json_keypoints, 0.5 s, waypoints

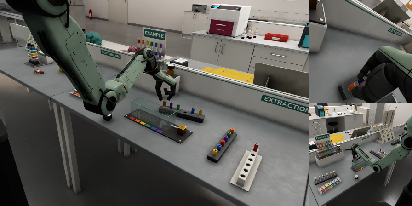R 672 141 86, 0 0 -100, 84 -54 0, 12, tips 19 35 149, 20 78 150, 8 53 89, -13 48 80. Base. Camera -93 -591 587, 61 65 -45, 74 -66 5
{"arm": {"points": [673.0, 140.7, 206.2, 659.1, 149.2, 86.3, 685.7, 132.0, 86.2], "thumb": [19.1, 34.6, 149.1], "index": [20.4, 78.1, 150.4], "middle": [8.3, 52.6, 89.3], "ring": [-13.4, 48.1, 79.8]}, "base": [0.0, 0.0, 0.000]}

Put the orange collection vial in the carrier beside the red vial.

{"arm": {"points": [672.9, 140.9, 183.2, 663.8, 146.3, 63.3, 680.6, 135.4, 63.1], "thumb": [19.7, 42.6, 149.2], "index": [21.6, 70.5, 150.5], "middle": [8.3, 52.7, 89.5], "ring": [-13.3, 48.1, 79.9]}, "base": [0.3, 0.0, 0.000]}
